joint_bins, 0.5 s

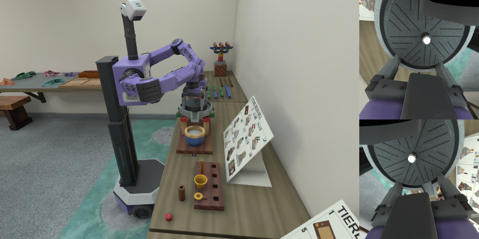R joints 113 67 74 128 -46 -107 22, 413 -228 977, 0 1 -100, 95 -32 0, 94. L joints 115 -1 71 83 -35 -88 -7, 456 -103 975, -1 -3 -100, -95 32 0, 94. Torso joints 725. Base. Camera 325 -1219 1434, 1 88 -47, 100 -3 -4

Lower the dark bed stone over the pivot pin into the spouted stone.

127 129 127 128 126 128 126 254 127 127 126 126 128 126 126 255 128 128 128 128
